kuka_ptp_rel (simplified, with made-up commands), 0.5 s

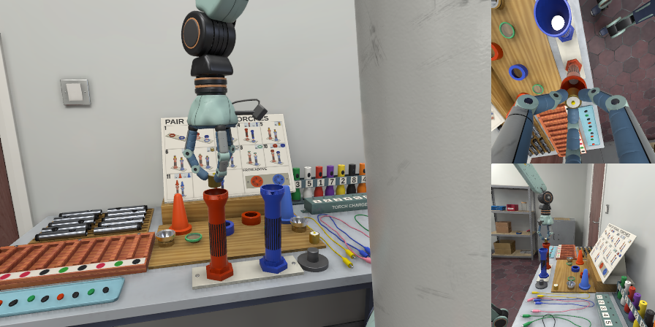R joints -15 17 117 -4 38 -102, 396 110 224, 1 0 -100, -50 87 0, 20, tips 0 -17 146, 15 9 147, -17 10 146. Torso joints 272. Base. Camera -134 303 351, 88 -43 -19, -45 -89 -3

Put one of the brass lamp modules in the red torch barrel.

PTP_REL {A1 0.23, A2 2.43, A3 0.35, A4 0.04, A5 -2.17, A6 -0.17}
GRIP(5.3)
